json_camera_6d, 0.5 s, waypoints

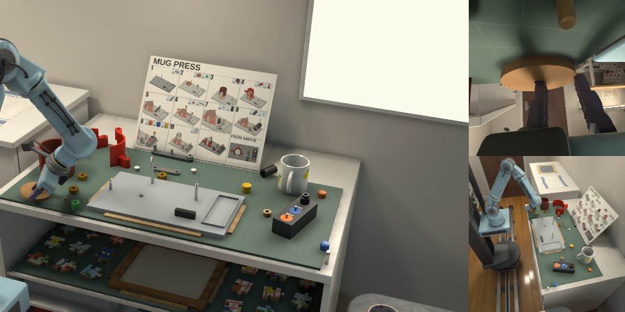R -534 87 1652, -69 64 34, 7 52 -85, 31. Base. Camera 1762, 5 -89 -46
{"arm": {"position": [-0.534, 0.087, 1.652], "rotation": [0.720, 0.560, 0.409, 0.074, 0.524, -0.848], "gripper": 0.031}, "base": [0.000, 0.000, 0.000]}

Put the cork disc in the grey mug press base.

{"arm": {"position": [-0.521, 0.050, 1.633], "rotation": [0.721, 0.560, 0.408, 0.074, 0.524, -0.849], "gripper": 0.025}, "base": [0.000, 0.000, 0.000]}
